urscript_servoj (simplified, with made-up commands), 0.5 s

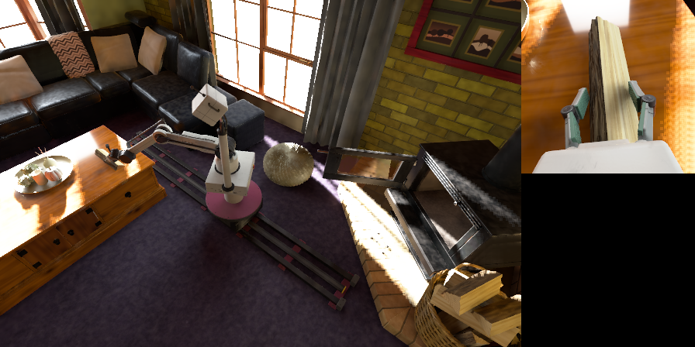R joints -1 80 125 -33 48 -136, 1073 -79 22, 67 -39 -63, -50 -87 0, 70. Torso joints 9. Base. Camera -406 1446 1602, 9 -70 -71, -99 -14 1
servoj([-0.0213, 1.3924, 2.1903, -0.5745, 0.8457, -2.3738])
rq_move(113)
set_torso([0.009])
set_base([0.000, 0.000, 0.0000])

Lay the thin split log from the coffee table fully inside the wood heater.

servoj([-0.0437, 1.3196, 2.2906, -0.5842, 0.8582, -2.3492])
rq_move(142)
